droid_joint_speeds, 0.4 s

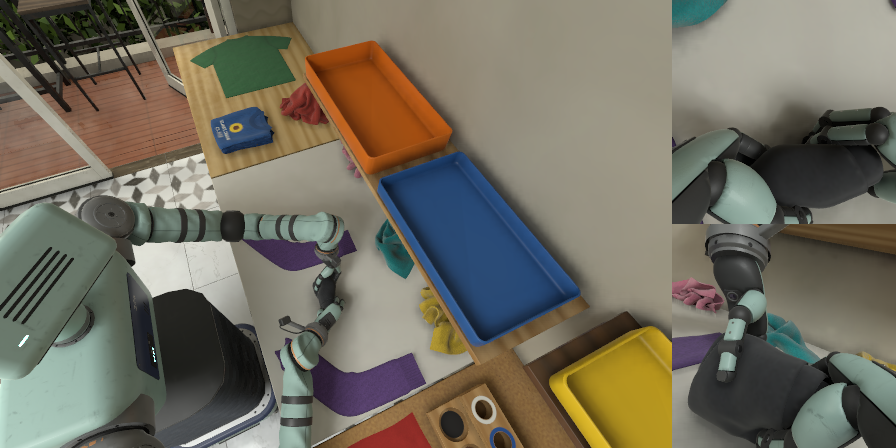R joints 39 42 -51 115 20 -53 97, 500 -34 800, 21 55 -81, 95 8 30, 15, tips 13 24 104, 18 53 105, 4 51 105. L joints 57 14 -23 77 104 -133 109, 492 10 822, -70 -40 -59, -65 2 76, 20, tips 12 -23 105, 18 -56 106, 3 -55 106. Torso joints 194. Base. Camera 403 -276 1696, 21 46 -86, 91 -40 1

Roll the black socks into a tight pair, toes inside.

[0.00, 0.00, 0.00, 0.00, 0.00, 0.00, 0.00, 0.82, 0.000, 0.000, 0.000, 0.000, 0.000, 0.000, 0.000, 0.000, 0.000, 0.11, 0.07, 0.05, -0.14, 0.09, -0.03, -0.07, 0.58, 0.000, 0.010, 0.000, 0.000, -0.016, 0.000, 0.000, -0.011, 0.000, 0.000, 0.000, 0.000, 0.000]
